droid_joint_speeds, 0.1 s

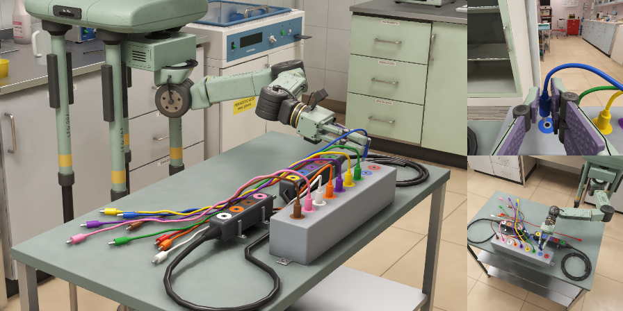R joints -24 104 87 94 152 74 -82, 951 -208 1007, 97 5 -22, 4 -100 -4, 14. Torso joints 531. Base. Camera 1705 -1760 1576, -55 77 -33, 81 59 1

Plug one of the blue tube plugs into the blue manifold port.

[0.13, 0.00, 0.26, -0.08, 0.34, 0.14, -0.50, 1.00, 0.009, 0.000, 0.000, 0.00]
